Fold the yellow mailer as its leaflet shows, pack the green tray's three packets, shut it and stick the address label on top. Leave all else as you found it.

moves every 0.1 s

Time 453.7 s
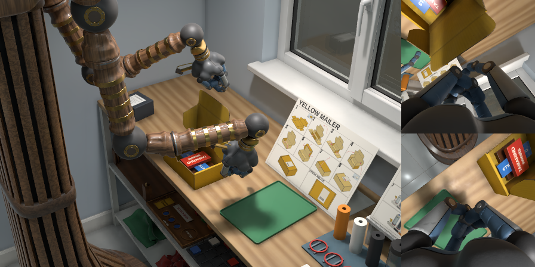C533 R522812660470593523572506570072t500518646i474498610m500610679r524513613e441748622 L516760729536590525432507573000t500509677i475504612m500495671r525489614e398742732

Rt500508487
R498499502t500508489 L498499502
R498499502 L498499502
Rt500508488
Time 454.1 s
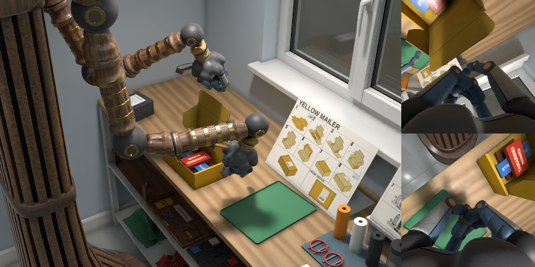C533 R522812661470593523572506570072t500518647i474498610m500610679r524513613e441748622 L516760730537590524432508573000t500509677i475504612m500495671r525489614e398742732

Rt500508487
hold
Rt500508487
Rt500508489
hold
Rt500508488
Rt500508487
L498501500
R498499503499501500500 L499510500
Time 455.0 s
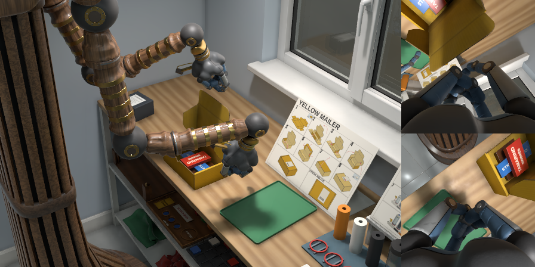C533 R522812661470593523571506570072t500518646i474498610m500610679r524512613e441748622 L516761730537590524432508573000t500509677i475504612m500495671r525489614e398742732

R497498505t500508489 L500521500
R496496507499501500500 L496526497
R495496509500502501500t500508488 L490524493
R494496511500502501500t500508487 L481514488
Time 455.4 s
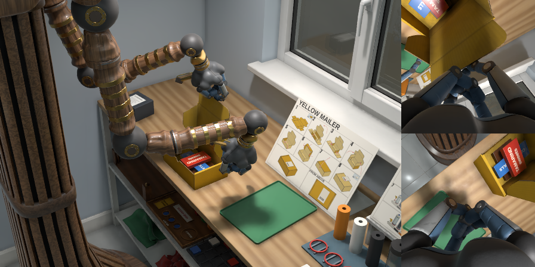C533 R521811664470593522573508568072t500518647i474498610m500610679r524513613e441748622 L515771728536590525432507573000t500509677i475504612m500495671r525489614e393744729

R493495512499502501500t500508486 L473504483
R493494514499502501500 L470499481t500493495
R493494515499503501500t500508489 L470500481t500492495
R492494517498503501500t500508489 L470503482t500491494
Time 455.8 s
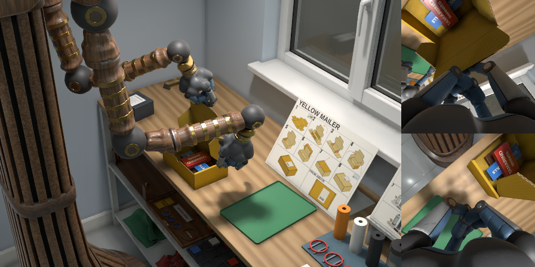C533 R519809670469593522575510565072t500518646i474498610m500610679r524512613e441748623 L503772720537590524433508573000t500508677i475504612m500495671r525489614e382747723

R492494518498503502500t500508488 L470507482t500489493
R492494518499503502500t500508487 L471509482t500488492
R493494516499503501500t500508486 L472511482t500487492
R493494515499503501500 L472513483t500486491
